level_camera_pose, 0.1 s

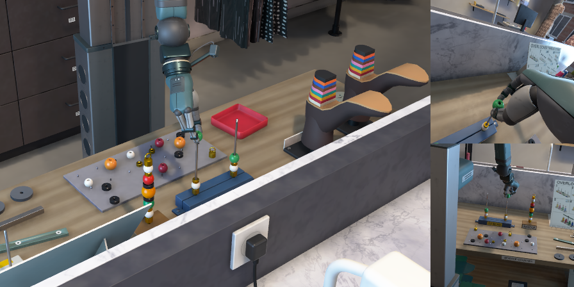R -8 855 1370, 34 94 -6, -18 0 -98, 9, tips 15 30 124, 16 63 125, 6 45 62. Base. Camera 1048, 2 54 84, 100 -4 0
R498714592534594494482500402009t500500500i500500500m500500500 B500500500

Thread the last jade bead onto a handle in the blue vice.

R498723592534594494482500402000t501512497i501488497
